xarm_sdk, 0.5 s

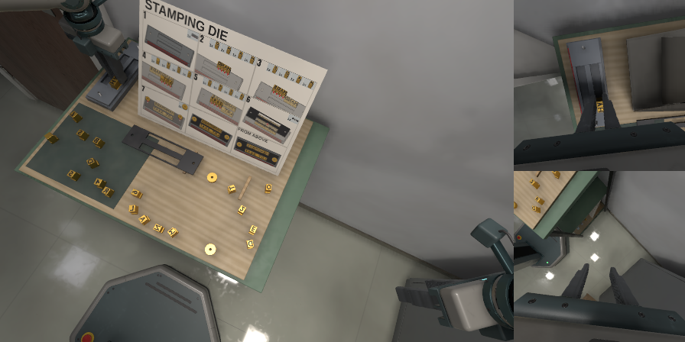R 511 -475 205, 0 1 -100, 61 -79 0, 50. L 681 354 57, 1 0 -100, 5 -100 0, 15. Base. Camera 381 -155 717, 35 7 -94, 46 -88 10
right.set_servo_cartesian([511.0, -474.9, 205.4, -179.8, -0.4, 37.9])
right.set_gripper_position(332)
left.set_servo_cartesian([680.9, 354.2, 57.0, -180.0, -0.4, 3.1])
left.set_gripper_position(100)
base.move(0.0, 0.0, 0.0)

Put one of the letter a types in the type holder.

right.set_servo_cartesian([510.7, -474.9, 205.6, -179.8, -0.4, 37.9])
left.set_servo_cartesian([679.0, 353.6, 56.7, -179.9, 0.0, 3.1])
left.set_gripper_position(199)
base.move(-0.1, 0.0, 0.0)
